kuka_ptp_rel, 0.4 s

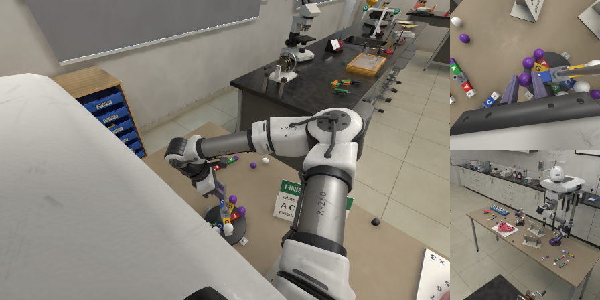R joints -12 105 -107 115 -91 97 159, 504 335 102, 38 -33 -87, -58 -81 5, 27. Torso joints 682. Base. Head 44 43. Camera 229 57 659, 53 51 -68, 69 -72 0

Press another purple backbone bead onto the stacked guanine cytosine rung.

PTP_REL {A1 0.64, A2 1.27, A3 1.02, A4 2.37, A5 -1.14, A6 -0.38, A7 2.70}
GRIP(17.6)
